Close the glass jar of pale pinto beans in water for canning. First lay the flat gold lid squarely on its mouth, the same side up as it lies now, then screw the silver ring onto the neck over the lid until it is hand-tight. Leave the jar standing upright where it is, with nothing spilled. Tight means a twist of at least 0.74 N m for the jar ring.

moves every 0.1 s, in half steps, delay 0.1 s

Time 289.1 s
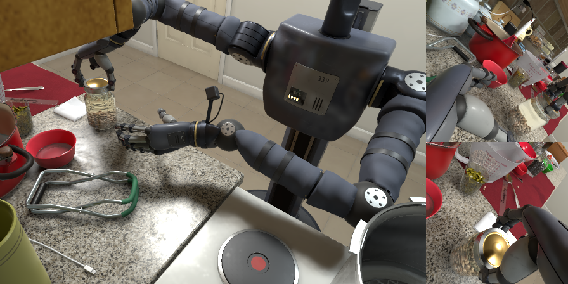C540 R430605432500600500402500520067t516505624i525586625m507589626r490543556l478542551e459573506 L465611402433521571572500569096t515512623i521394624m504394625r487393622l472397603e583611345

Rt499494500i499507500m500506500r500499501l500499501
Rt500490500i499512500m500509500r500499502l500500503
R502498499t500492500i499509500m500506500r500498506l500499504
Rt500497500i500504500r500499504l501497504
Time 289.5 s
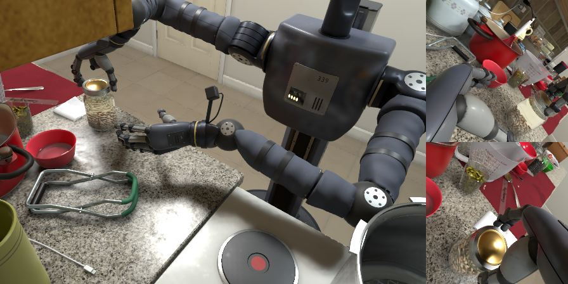C540 R430606432500600500402500521082t515498625i524595625m507596626r490542557l478541552e459573507 L465611402433521571572500569096t515512623i521394624m504394625r487393622l472397603e583611345

Ri500499500r500498506l501498505
R500492500m499500499r500499505
R500472500
R502456499r500500502l500500502
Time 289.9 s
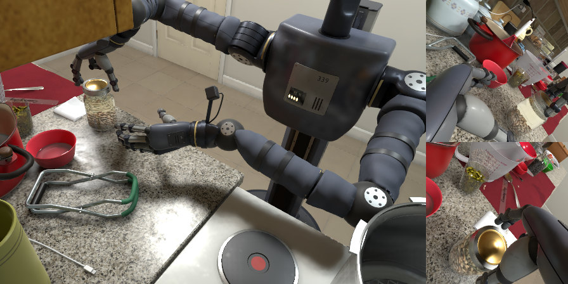C540 R430605432500600500402500521088t515495625i524598625m507598626r490540564l478539558e459573506 L465611402433521571572500569096t515512623i521394624m504394625r487393622l472397603e583611345

R504452501r500500501
R513454507500496500500
R527454513500484500500
R539458517500474500500
